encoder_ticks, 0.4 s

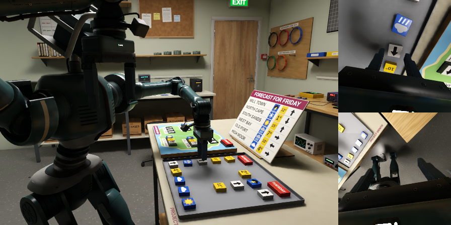R joints 152 45 -119 105 -46 99 -128, 358 -213 366, 0 0 -100, 0 -100 0, 110. L joints 94 61 -106 112 -93 78 85, 419 275 47, 1 0 -100, -55 83 0, 50. Torso joints 396. Base. Camera 648 -583 433, -40 89 -22, 92 40 -2
3781,2561,699,3237,1527,3178,592,110,3121,2741,844,3322,990,2933,3010,50,396,0,0,2048

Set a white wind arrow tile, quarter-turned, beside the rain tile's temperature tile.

3781,2561,699,3237,1527,3178,592,110,3100,2736,837,3315,972,2912,3022,50,396,0,0,2048
